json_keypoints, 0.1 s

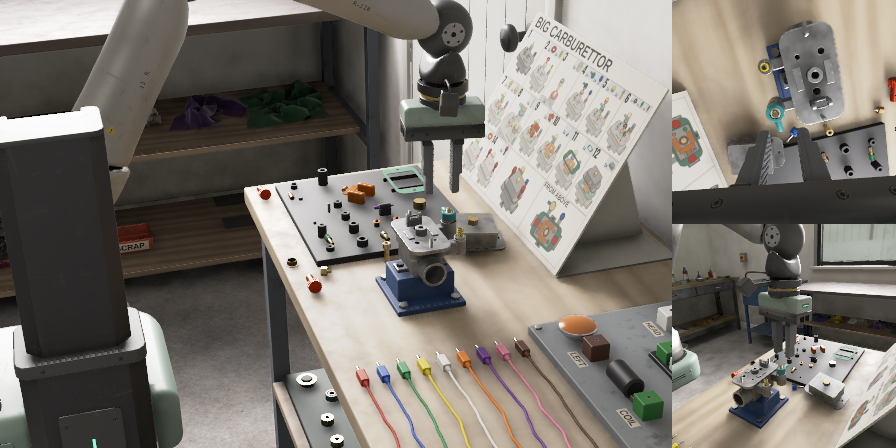R 84 -523 996, -4 2 -100, 17 99 2, 26. Camera -1285 -23 1649, 87 -22 -44, -26 -96 -3
{"arm": {"points": [88.5, -526.0, 1115.4, 79.8, -545.7, 995.1, 87.4, -500.8, 995.9]}}

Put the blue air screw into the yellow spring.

{"arm": {"points": [115.9, -524.5, 1111.0, 100.7, -537.6, 990.9, 113.6, -498.1, 992.1]}}
